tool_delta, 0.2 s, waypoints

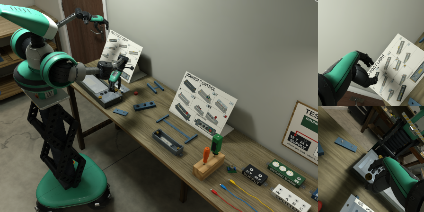R -290 1277 1796, 0 100 0, -61 0 -79, 37, tips 15 21 124, 24 73 125, 6 73 125, -10 41 66, -21 39 60. L -406 983 2159, 25 94 25, -88 32 -34, 40, tips 15 -19 124, 23 -74 125, 6 -74 126, -10 -40 66, -22 -39 60. Base. Camera 2232, 1 62 78, 100 -2 0

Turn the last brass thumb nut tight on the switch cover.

R501501503500500500494t500504500i500496500m500495500r500500500l500500500 L500500500500500500499t500500500i500500500m500500500r500500500l501500500 B500500500
